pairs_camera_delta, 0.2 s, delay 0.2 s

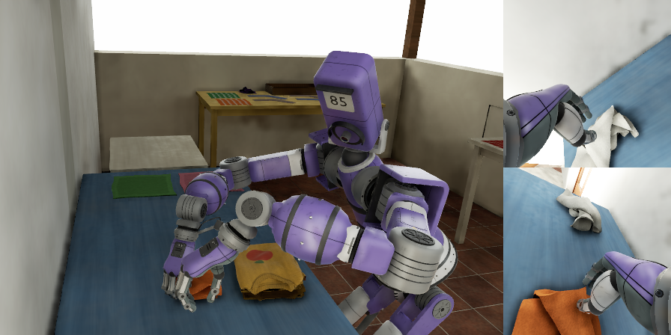R -183 332 1231, 2 89 46, -35 44 -83, 30, tips 15 24 125, 21 69 125, 4 69 125, -13 70 122. L -103 262 911, -4 94 33, 96 -5 26, 24, tips 15 -27 124, 21 -66 125, 4 -66 125, -13 -67 122. Base. Camera 1560, 5 -94 -32

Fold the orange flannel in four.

R: position x=+0 y=+7 z=+3 rotation rx=+0.7 ry=-0.6 rz=-0.5 grip=-1 thumb thumb_x=+0 thumb_y=+0 thumb_z=+0 index index_x=+0 index_y=+0 index_z=+0 middle middle_x=+0 middle_y=+0 middle_z=+0 ring ring_x=+0 ring_y=+0 ring_z=+0 | L: position x=+0 y=+0 z=+0 thumb thumb_x=+0 thumb_y=+0 thumb_z=+0 index index_x=+0 index_y=+0 index_z=+0 ring ring_x=+0 ring_y=+0 ring_z=+0
